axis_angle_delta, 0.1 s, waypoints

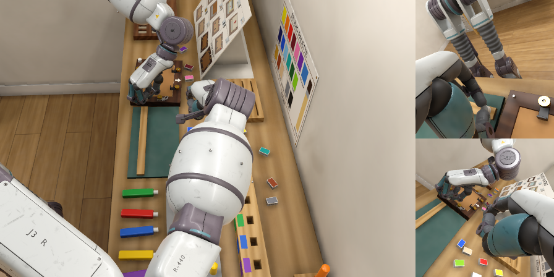R 545 -56 201, 2 14 -99, 15 98 14, 0, tips 44 96 117, 40 136 149, 7 50 80. L 455 213 45, -1 0 -100, 91 42 -1, 0, tips 25 -45 133, 27 -72 135, 9 -56 78. Base. Camera 285 -734 988, 25 60 -76, 94 -34 4

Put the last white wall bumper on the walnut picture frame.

right position: 0.0 0.0 0.0; rotation: -0.01 -0.67 0.74 0.2; thumb: 0.0 0.0 0.0; index: 0.0 0.0 0.0; middle: 0.0 0.0 0.0
left position: -2.3 2.5 -0.6; rotation: -0.06 0.05 1.00 3.9; thumb: 0.1 -0.5 -0.2; index: 0.1 0.5 -0.3; middle: 0.0 0.0 0.0
base: 0.0 0.0 0.0
